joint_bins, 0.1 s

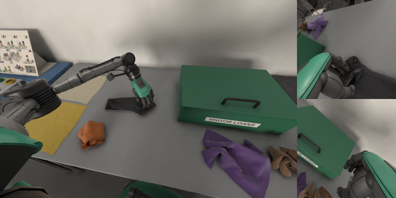R joints 80 99 -49 120 97 -71 12, 426 -374 283, 0 0 -100, 98 21 0, 47, tips 15 16 124, 21 78 125, 4 78 125, -13 78 122, -27 80 109. L joints 68 48 -66 85 100 -87 -87, 484 207 31, 7 11 -99, 48 87 13, 36, tips 15 -23 124, 21 -74 125, 4 -74 125, -12 -72 122, -28 -74 109. Torso joints 230. Base. Head 19 40. Camera 140 27 479, 63 25 -74, 32 -95 -5

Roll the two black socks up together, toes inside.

128 128 128 128 128 128 128 124 128 128 128 128 128 128 128 128 128 128 128 128 128 128 128 131 128 127 133 123 126 133 117 128 128 128 128 128 128 128 128 128 128 128 128 128 128 128 128 128 128 128 128 128
